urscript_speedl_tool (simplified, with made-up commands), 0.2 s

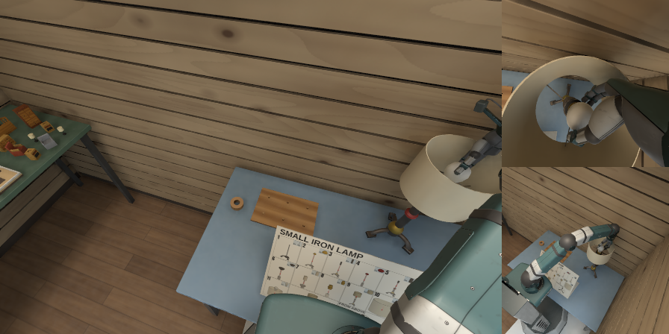R 591 526 415, -49 80 -36, 65 61 46, 64, tips 15 7 124, 24 86 126, 7 86 125. Base. Camera 1693, 0 78 63, 100 0 0

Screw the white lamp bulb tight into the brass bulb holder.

speedl(in_tool([0.010, -0.002, 0.000, 0.00, -1.17, -1.55]), a=5)
rq_move(83)
set_thumb([0.000, 0.000, 0.000])
set_index([0.000, 0.000, 0.000])
set_middle([0.000, 0.000, 0.000])
set_base([0.000, 0.000, 0.00])
